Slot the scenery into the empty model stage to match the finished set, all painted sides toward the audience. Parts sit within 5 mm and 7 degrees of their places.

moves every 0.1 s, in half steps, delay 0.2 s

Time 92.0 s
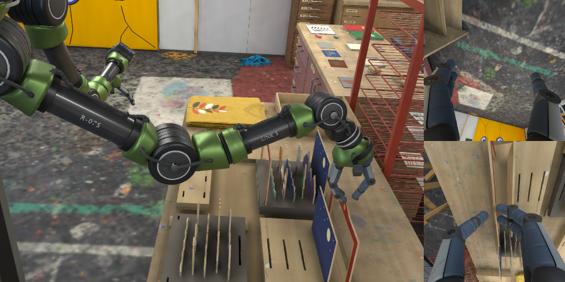C528 R585648465508600500401508506014t500481646i512512647m488511647e479612448 L408684670507597524402511482126t500575645i512426647m488426647e398642577

R500532496
R498520498
hold
hold
R498498498
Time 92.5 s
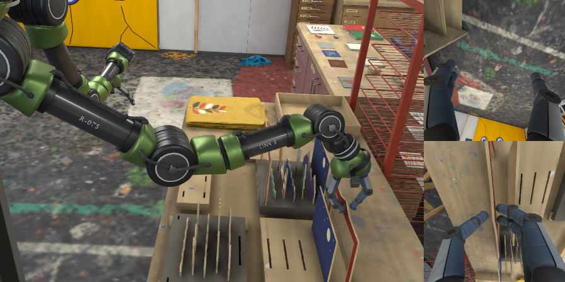C528 R585655465508600500401508506014t500481646i512512647m488511647e479613448 L408684670507597524402511482126t500575645i512426647m488426647e398642577

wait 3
Rt500509500i500493498m500493498
hold
Rt500507500m500494498
hold
Rt500503499i500496498m500496498
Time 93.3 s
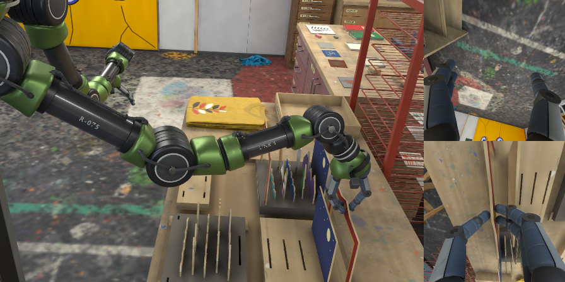C528 R585655465509600500401509506002t500487646i512507645m488507645e479613448 L408684670507597524402511482126t500575645i512426647m488426647e398642577

Rt500505498i500494497m500494497
Rt500506498i500493496m500493496
Rt500508497i500492496m500492496
Rt500509497i500492496m500492496
Rt500510496i500492496m500492496
hold
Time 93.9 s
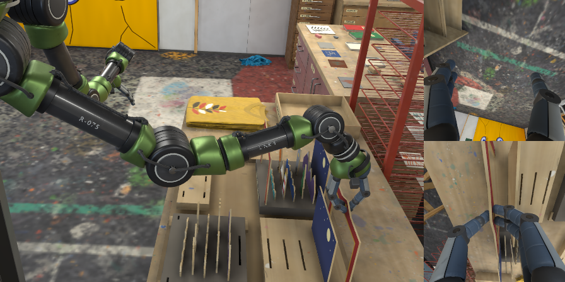C528 R585655465509600500401509506000t500488646i512505644m488505644e479613448 L408684670507597524402511482126t500575645i512426647m488426647e398642577

hold
R498494498 L498494498
R498484498e502484502 L498484498e502486502
R498466498e502466502 L498466498e502468502
R498448498e502450502 L498448498e502452502
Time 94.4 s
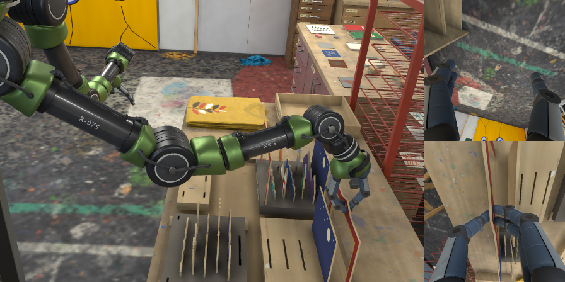C528 R585655465508600500401508506000t500488646i512505644m488505644e479613448 L408684670507597524402511482126t500575645i512426647m488426647e398642577

R496434496e504442502 L498434498e502446502
R496436496e504442502 L498436498e502446502
R498440496e502444502 L498440498e502446502
R498444498e502444502 L498444496e502446502
R498446498e502444502 L498446498e502446500
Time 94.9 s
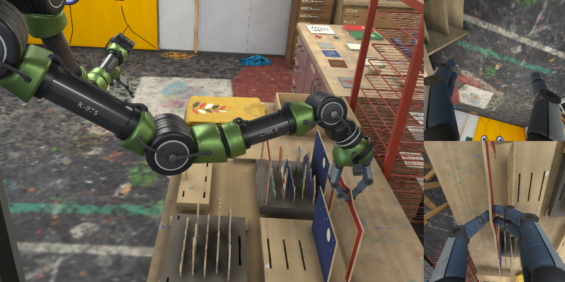C528 R585644465509600500401509506000t500488646i512505644m488505644e479602448 L408673670507597524402511482126t500575645i512426647m488426647e398632578

R498446498e502444502 L498446498e502446500
R496446498e502444502 L498448498e502446500
R496446498e502444502 L498446496e502446500
R496452498e502444502 L498452496e502446500
R498466498e500452500 L498466496e500454498
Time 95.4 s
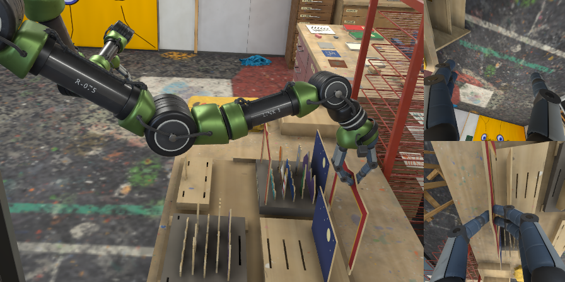C528 R585633465509600500401509506000t500488646i512505644m488505644e479591448 L408662670507597524402511482126t500575645i512426647m488426647e398621578

L498482498
hold
hold
hold
hold
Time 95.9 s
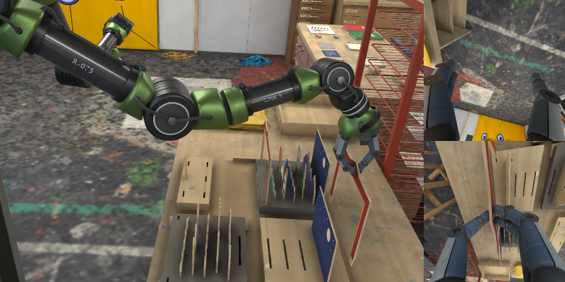C528 R585628465508600500401508506000t500488646i512505644m488505644e479586448 L408657670507597524402511482126t500575645i512426647m488426647e398615577

hold
R496480496
R494460496
R490424497
R478398499
R454384501
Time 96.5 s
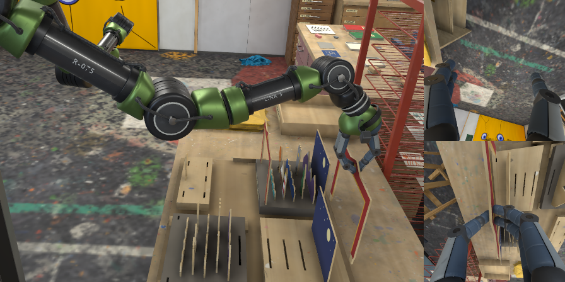C528 R585624465509600500401509506000t500488646i512505644m488505644e479585448 L408657670507597524402511482126t500575645i512426647m488426647e398615577

R426388502
R394418502
R372452503
R358490504
R353514505
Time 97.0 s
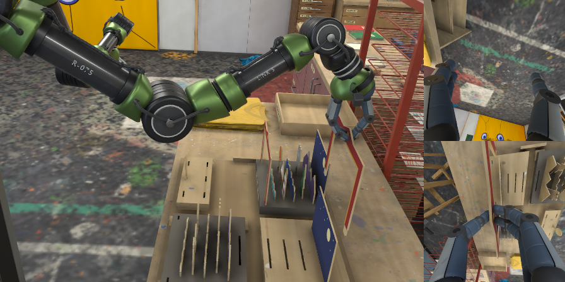C528 R572604466509600500401509506000t500488646i512505644m488505644e473592449 L408657670507597524402511482126t500575645i512426647m488426647e398615577

R353530505500502502500
R353538505
R353540505
R355540506
R355540506
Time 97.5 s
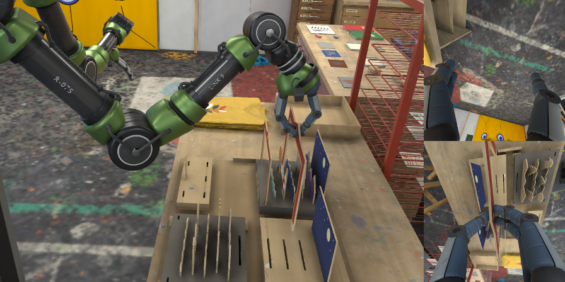C528 R543607468510600500401510506000t500488646i512505644m488505644e453608448 L408657670507597524402511482126t500575645i512426647m488426647e398615577

R355540506
R356542504
R356544504
R358548504
R361556506
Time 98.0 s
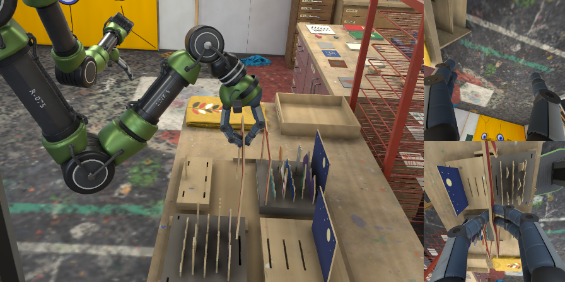C528 R513615470510600500401510507000t500488646i512505644m488505644e429619443 L408657670507597524402511482126t500575645i512426647m488426647e398615577

R372570505
R384584503
R406600503500500500500
R430608502
R458596500
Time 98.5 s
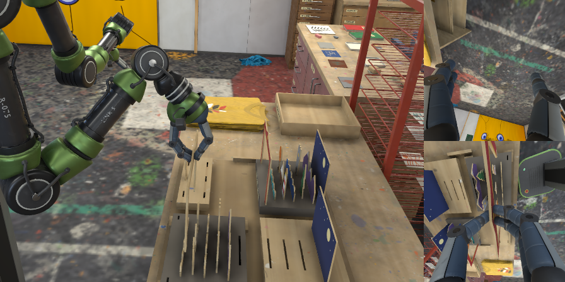C528 R486629471509600499401509507000t500488646i512505644m488505644e403623430 L407657670507597524402511482126t500575645i512426647m488426647e399615577

R478574499
R492544498
R496520498
hold
hold
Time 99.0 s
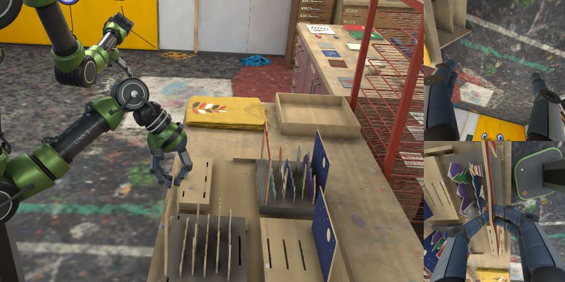C528 R479646472509600499401509507000t500488646i512505644m488505644e393622422 L408657670507597524402511482126t500575645i512426647m488426647e399615578

hold
hold
R498500498
R498504498
R498506498500498498500
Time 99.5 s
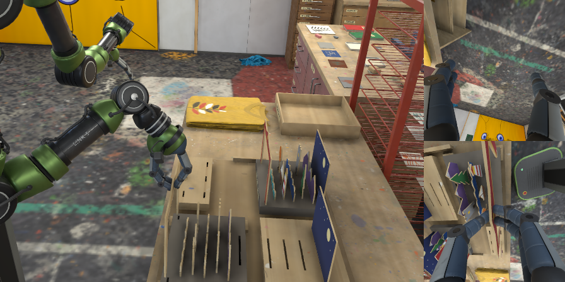C528 R479646472509600500401509507000t500488646i512505644m488505644e393622422 L408657670507597524402511482126t500575645i512426647m488426647e399615577

R498508496
R498508496500498496500
R498508496
R498508496
R496508496
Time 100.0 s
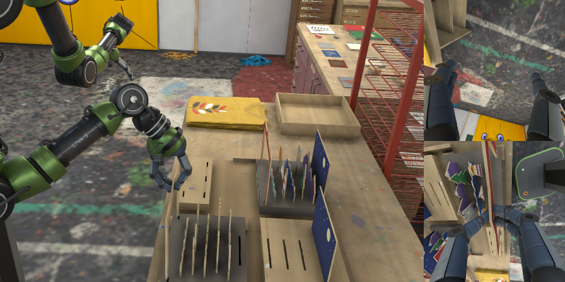C528 R479648471511599500401511506000t500488646i512505644m488505644e392622421 L408657670507597524402511482126t500575645i512426647m488426647e399615578

R498510496
R498514498
R498518498
R498522498
R498524498
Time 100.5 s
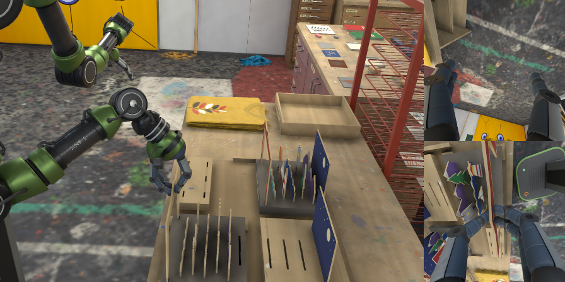C528 R479650471511599500401511506000t500488646i512505644m488505644e391621420 L408657670507597524402511482126t500575645i512426647m488426647e399615578

R498522498
R498516498
hold
hold
hold
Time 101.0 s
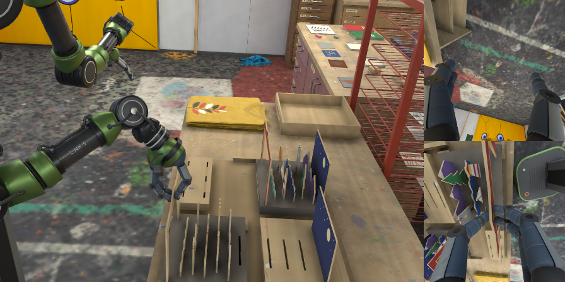C528 R479654471511599500401511506000t500488646i512505644m488505644e390621420 L408657670507597524402511482126t500575645i512426647m488426647e399615578

Rt500491500i500506502m500506502
Rt500494498i500508502m500508502
Rt500494498i500508502m500508502
Rt500494499i500506501m500506501
Rt500497501i500501501m500501501
Rt500499501
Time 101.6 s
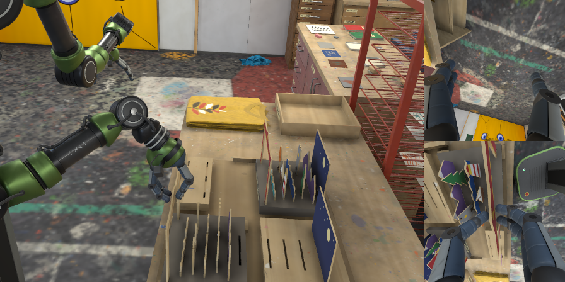C528 R479654471511599500401511506014t500481644i512512646m488512646e390621420 L408657670507597524402511482126t500575645i512426647m488426647e399615578

Rt500501501
Ri500499500m500499500
hold
Rt500501500
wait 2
R498482498
R498462498
R502426496
R510400497
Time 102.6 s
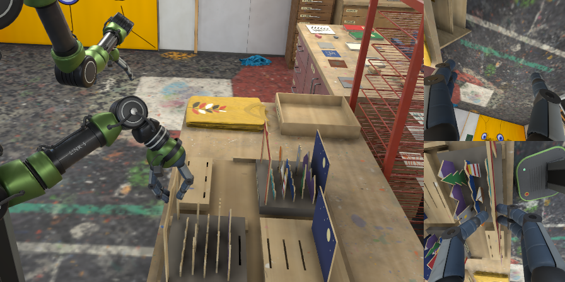C528 R479653471511599500401511506013t500481645i512512647m488512647e391621420 L408657670507597524402511482126t500575645i512426647m488426647e399615578

R538392494
R570406494
R605446490
R627486489
R637516488
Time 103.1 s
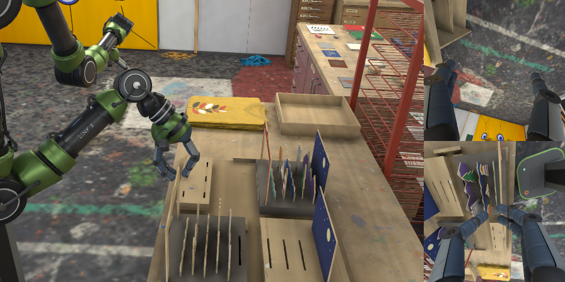C528 R489634471511599500401511505013t500481645i512512647m488512647e403623430 L407657670507597524402511482126t500575645i512426647m488426647e399615578

R639530488500500500500
R639534488500500500500
R639538488
R639538490
R639538490
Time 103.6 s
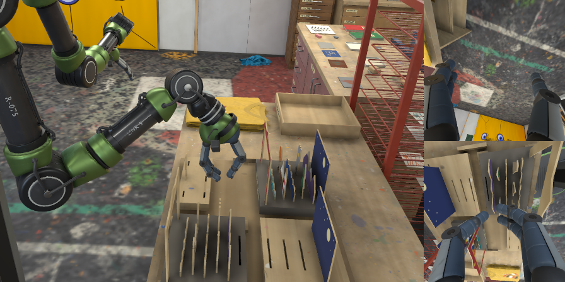C528 R515638469510600500401510505013t500481645i512512647m488512647e423621439 L408657670507597524402511482126t500575645i512426647m488426647e399615577

R639538490
R639538490500500500500
R639538492
R639538492
R635538492
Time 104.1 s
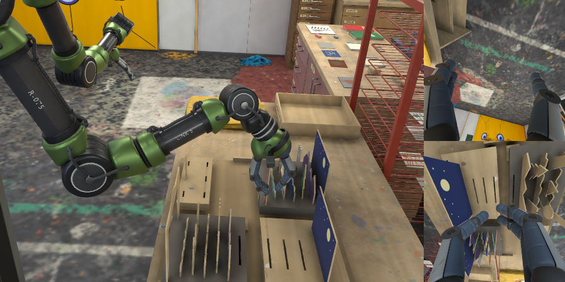C528 R544646467509600499401509505013t500481645i512512647m488512647e445614444 L408657670507597524402511482126t500575645i512426647m488426647e398615577

R625534491
R601528494
R572520494
R538512496
hold
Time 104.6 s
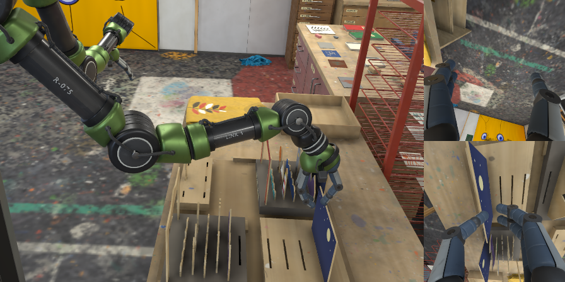C528 R572654465508600499401508506013t500481645i512512647m488512647e465600446 L408657670507597524402511482126t500575645i512426647m488426647e398615577

hold
hold
hold
hold
R500512498
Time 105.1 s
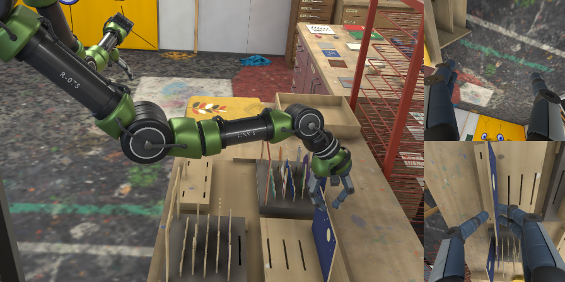C528 R574654465509600499401509505013t500481645i512512647m488512647e467598446 L407657670507597524402511482126t500575645i512426647m488426647e398615577

R500526500
R498546500500502500500
R498560500
R498570498
R498572498502500500500
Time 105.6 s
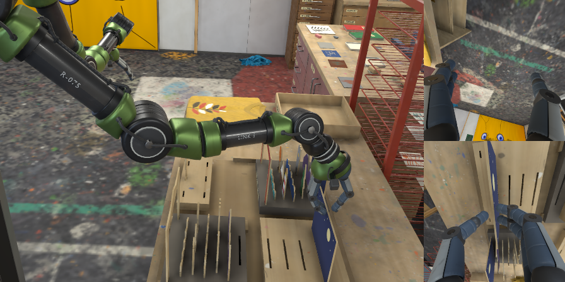C528 R574659466509600499401509506013t500481645i512512647m488512647e468598447 L408657670507597524402511482126t500575645i512426647m488426647e398615577

R498562498
R498548498
R498526498
R496512498500500500500
hold
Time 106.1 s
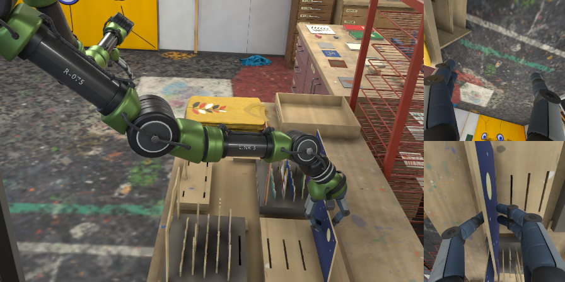C528 R575672466509600500401509506013t500481645i512512647m488512647e471594447 L408657670507597524402511482126t500575645i512426647m488426647e398615577

hold
hold
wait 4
Rt500508501i500493498m500493498
hold
Rt500507500
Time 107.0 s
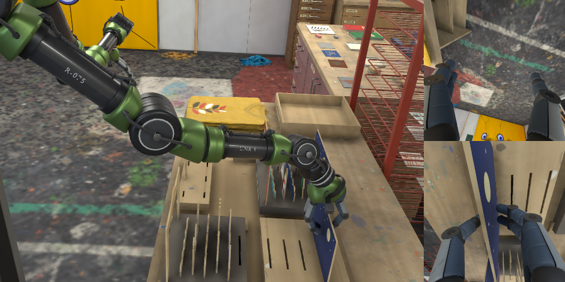C528 R575673466509600500401509506007t500484646i512509646m488509646e471594448 L408657670507597524402511482126t500575645i512426647m488426647e398615577

Ri500497499
Rt500504499i500497499m500496499
Rt500505498i500495498m500495498
Rt500506497i500493497m500493497
Rt500507497i500492497m500492496
Rt500508496i500492496
Rt500509496i500492496m500492496
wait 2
R498482496
R498462496
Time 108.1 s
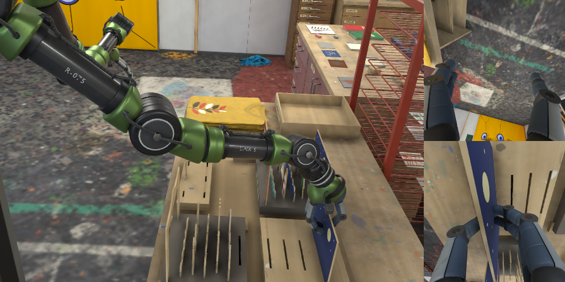C528 R575674466509600500401509506000t500488646i512504644m488505644e471594448 L408657670507597524402511482126t500575645i512426647m488426647e398615577

R496432496
R490410497
R468396500
R442402501
R408436503
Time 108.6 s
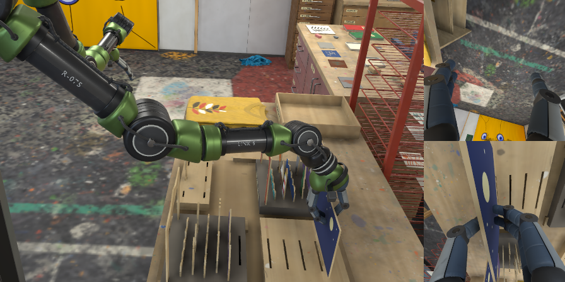C528 R574660466509600500401509506000t500488646i512504644m488504644e467599447 L408657670507597524402511482126t500575645i512426647m488426647e398615577

R386476503
R372512505
R370532504
R369540506
R374542505
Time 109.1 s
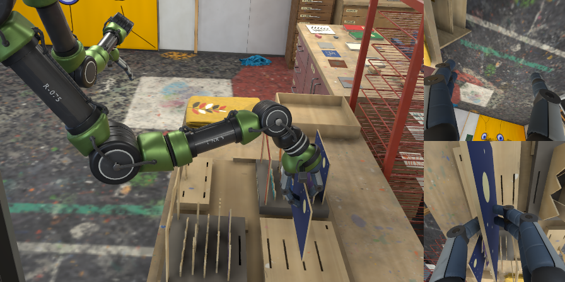C528 R552655467509600500401509506000t500488646i512504644m488504644e446613444 L407657670507597524402511482126t500575645i512426647m488426647e398615577

R378542505
R388538503
R410530503
R434520502
R462512500
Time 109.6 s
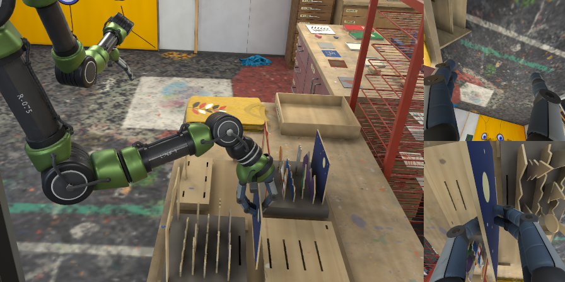C528 R527663469509600500401509506000t500488646i512504644m488504644e425621439 L407657670507597524402511482126t500575645i512426647m488426647e399615577

hold
hold
hold
hold
hold
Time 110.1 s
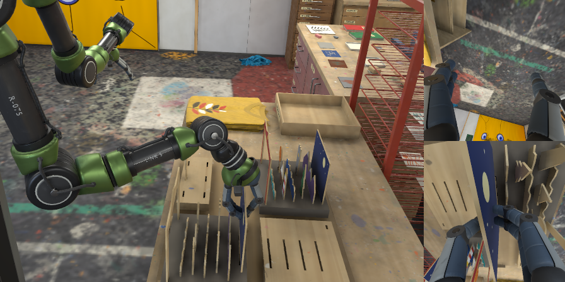C528 R523665469509600500401509506000t500488646i512504644m488504644e421622438 L408657670507597524402511482126t500575645i512426647m488426647e399615577

R498500498
R498504498
R498508498500502500500
R498510498
R498508498
R498508498
R496510498
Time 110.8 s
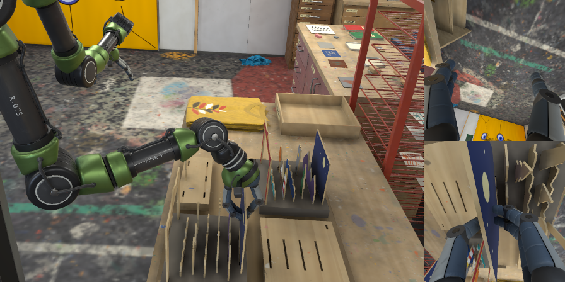C528 R523666469509600500401509507000t500488646i512504644m488504644e421622438 L408657670507597524402511482126t500575645i512426647m488426647e399615577

R496514498
R498518498
R498520498
R498524498
R498522498
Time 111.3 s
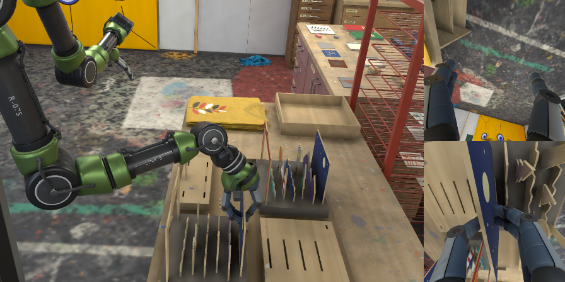C528 R523669469509600500401509507000t500488646i512504644m488504644e420622438 L408657670507597524402511482126t500575645i512426647m488426647e399615577

R498516498
hold
hold
hold
Rt500492500i500507501m500505500
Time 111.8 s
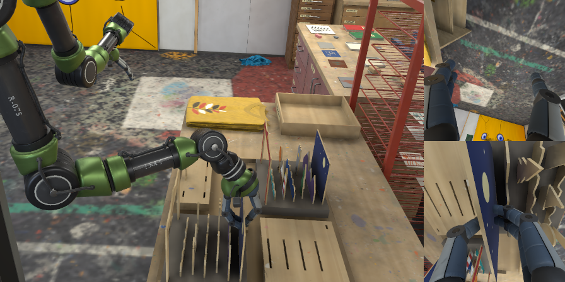C528 R523673469509600500401509507000t500488645i512504644m488504644e420622438 L407657670507597524402511482126t500575645i512426647m488426647e399615577

Rt500493499i500506499
Rt500494498m500505499
Rt500491500i500507501m500506500
Rt500488501i500509502m500508501
Rt500486501i500510502m500509502
Rt500487501i500509502m500510502
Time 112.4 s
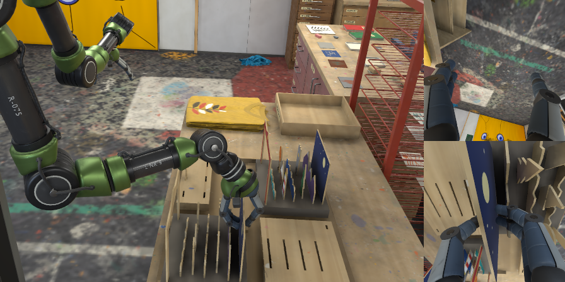C528 R523673469509600500401509507015t500478644i512512644m488511644e420622438 L408657670507597524402511482126t500575645i512426647m488426647e399615577

Rt500489500i500509501m500510502
Ri500509501m500510501
Ri500509501m500509501
Rt500499500i500509500m500509500
Rm500507500
